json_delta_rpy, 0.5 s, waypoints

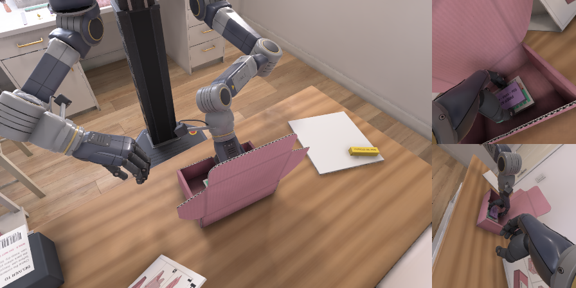R 572 -221 153, 22 12 -97, 27 95 18, 26, tips 15 26 124, 22 67 125, 5 67 125, -13 68 121, -28 70 109. L 630 0 34, 0 0 -100, -100 0 0, 62, tips 15 -10 125, 23 -86 125, 6 -88 125, -10 -40 65, -21 -39 58. Base. Camera 930 -204 639, -55 31 -77, 46 89 2

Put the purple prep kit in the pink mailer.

{"right": {"position": {"x": 0.1, "y": -0.6, "z": -0.3}, "rotation": {"roll": -0.2, "pitch": 0.4, "yaw": -0.8}, "thumb": {"thumb_x": 0.0, "thumb_y": 0.1, "thumb_z": 0.0}, "middle": {"middle_x": 0.0, "middle_y": -0.7, "middle_z": 0.0}, "ring": {"ring_x": 0.0, "ring_y": 0.2, "ring_z": 0.2}, "little": {"little_x": 0.0, "little_y": 0.2, "little_z": 0.0}}, "left": {"position": {"x": 0.0, "y": 0.1, "z": -0.3}, "grip": 0.48, "thumb": {"thumb_x": 0.4, "thumb_y": -4.8, "thumb_z": 0.0}, "index": {"index_x": 0.4, "index_y": 2.7, "index_z": 0.1}, "middle": {"middle_x": 0.3, "middle_y": 2.1, "middle_z": 0.1}, "ring": {"ring_x": 0.1, "ring_y": -1.6, "ring_z": -6.9}, "little": {"little_x": 0.6, "little_y": -1.1, "little_z": -5.5}}, "base": {"forward": -0.1, "left": -0.4, "turn_left": 0.0}}
